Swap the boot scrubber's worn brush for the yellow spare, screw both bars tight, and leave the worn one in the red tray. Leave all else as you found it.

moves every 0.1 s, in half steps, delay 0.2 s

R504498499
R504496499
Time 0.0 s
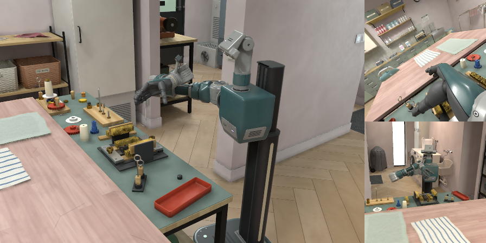C523 R470612579485542411401496515096t515488623i521606624m504606625r487607622l472604602e471631684

R503490497e501492504
R501480499e503484506
R503470500e503474506
R504462499e503464506
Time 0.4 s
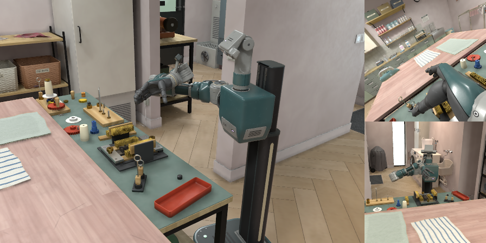C523 R470609579485542411401496515096t515488623i521606624m504606625r487607622l472604602e471629684

R503456497e501458504
R503446497e501450501
R504442499e501448501
R504444499e501448501
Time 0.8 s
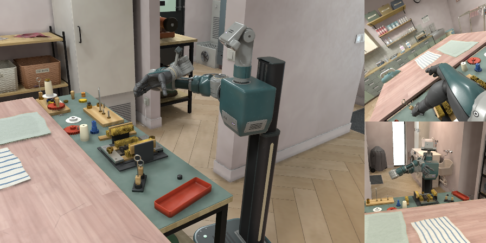C523 R470601579485542411401496515096t515488623i521606624m504606625r487607622l472604602e471620683

R503448500e503452503
R501452499e503454503
R501454499e503456506
R504454499e501458504
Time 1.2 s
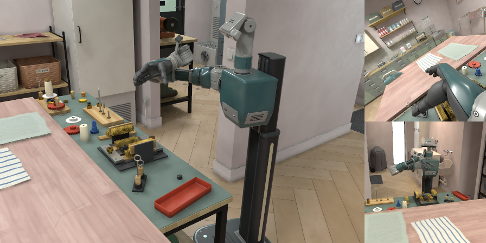C523 R470588579485542411401496515096t515488623i521606624m504606625r487607622l472604602e471609683

R504460499e503462503
R504458499e503460503
R503456497e503458506
R504452499e503456506
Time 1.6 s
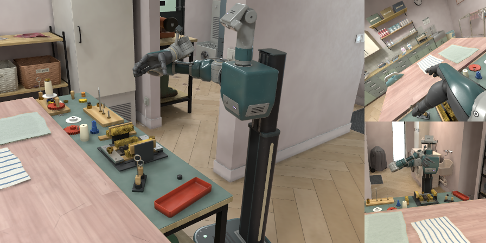C523 R470581579485542411401496515096t515488623i521606624m504606625r487607622l472604602e471600683

R504454499e503456506
R504454499e503456506
R503452497e501454504
R503458497e501462504
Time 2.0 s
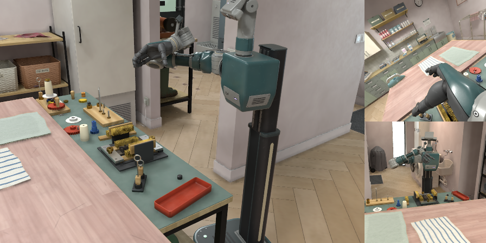C523 R470570579485542411401496515096t515488623i521606624m504606625r487607622l472604602e471590683

R504458499e503460503
R504454499e503458506
R503450500e503454509
R503456500e503460506
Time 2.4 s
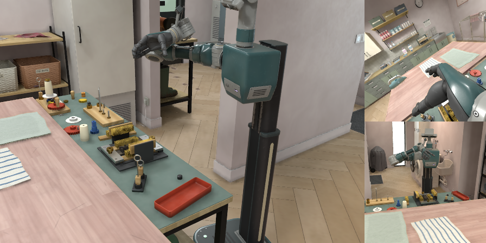C523 R470562579485542411401496515096t515488623i521606624m504606625r487607622l472604602e471581683

R504468499e503472503
R503466497e501470504
R503462497e503464506
R504466499e504464507
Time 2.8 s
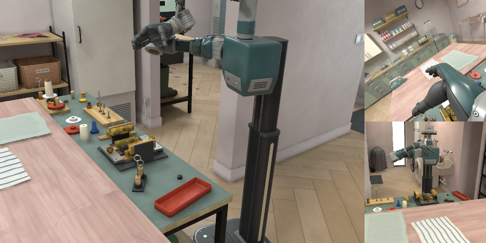C523 R470553579485542411401496515096t515488623i521606624m504606625r487607622l472604602e471573683

R504474499e504472510
R504482499e503484509
Re503492506
hold
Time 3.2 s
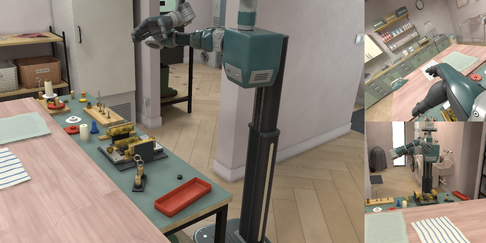C523 R470548579485542411401496515096t515488623i521606624m504606625r487607622l472604602e471567684

hold
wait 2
Rm500499500
Ri498500500m500485500r500492501l500499501
Ri496500500m500453485r500462496l502480507
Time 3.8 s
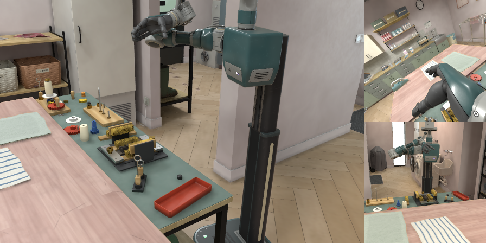C523 R470548579485542411401496515096t515488623i521606624m504605625r487606622l472604602e471567684

Ri495500500m501445465r502437471l505448498
Rm502458453r502447450l507438471
Ri498500500m502483464r502474452l505459452
Rm501495483l502486462
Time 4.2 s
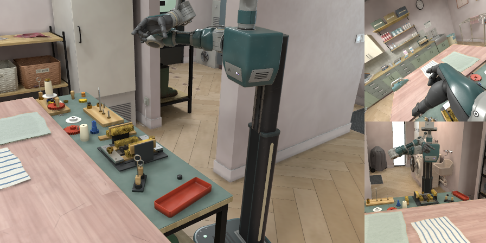C523 R470548579485542411401496515074t515488623i516605624m505548592r489544594l477552600e471567684

Rm501499495r501500491l500500483
hold
R503500497m500500499r500500498l500501497
R506502494501498499500l501500498
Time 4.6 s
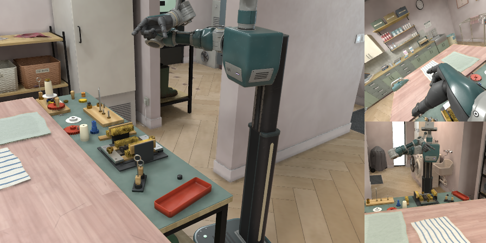C523 R470548579485542411401496515072t515488623i515605624m506544575r490540567l478539561e471567684

R509508489501494496500l501500499
R511512483501490490500
R514518477503486486500
R520522472503482483500
R527526468502478479500
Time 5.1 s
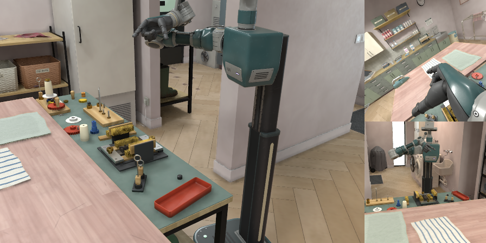C523 R472551576494544410400502508072t515488623i515606624m506544574r490540566l479539560e471568683

R531528463500476475500e500516494
R538528459500472469500e499514496
R544526456497468463500e499520493
R548520458493466459500e500528492
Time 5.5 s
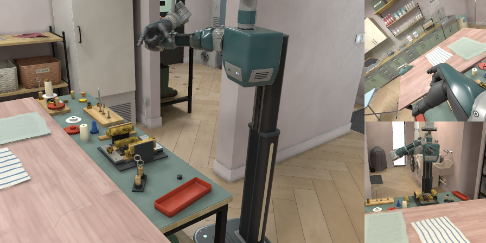C523 R477556570513544411402517494072t515488623i515606624m506544574r490540566l479539560e470571680

R551512458490466456500e500526489
R551502458488466450500e499530487
R550492459482466445500e502534482
R541478462478470440500e502538484
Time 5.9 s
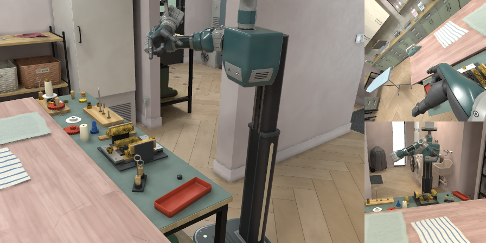C523 R488559562546530416416544470072t515488623i515606624m506544574r490540566l479539560e469576677

R530464465472474435500e503538483
R516454468469478429500e504542482
R495446469466482426500e506544480
R466442472465490422500e509548477
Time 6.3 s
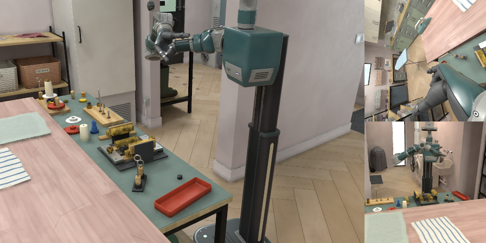C523 R495552554567490426450567445072t515488623i515606624m506544574r490540566l479539560e470584673

R437446473465498416500e510548479
R408456475465506414500e513550479
R379476477468516411500e514550477
R354504478472524407500e519554476
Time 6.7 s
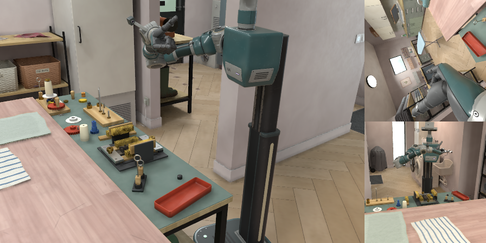C523 R485539549549438439493567426072t515488623i515606624m506544574r490540566l479539560e471593668

R337538481479530402500e520554475
R329578483486534401500e521552476
R329620489493536402500
R339662493503538401500e526550478
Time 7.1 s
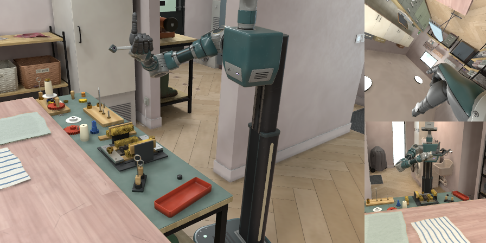C523 R446544546478415452518545412072t515488623i515606624m506544574r490540566l479539560e475603663

R361696499512538401500e527548479
R392722505520536401500e527542479
R422732512525534403500e526538478
R448724521525530405500e519526476
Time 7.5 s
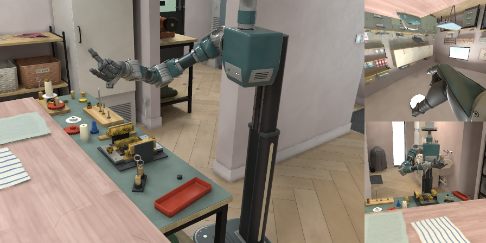C523 R413585547418456463522536409072t515488623i515606624m506544574r490540566l479539560e481613658

R467704530526528410500e509512477
R483672537525524414500e497498477
R494636540523522418500e486486477
R503602540522518422500e480476477
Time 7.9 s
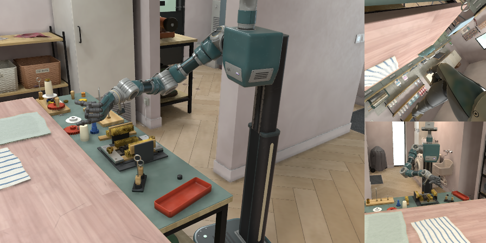C523 R405626553404514478526537411072t515488623i515606624m506544574r490540566l479539560e483617654

R511576540519516428500e477470477
R520556537516512434500e479468479
R530538533513508436500e479468479
R535522527510506439500e480468480
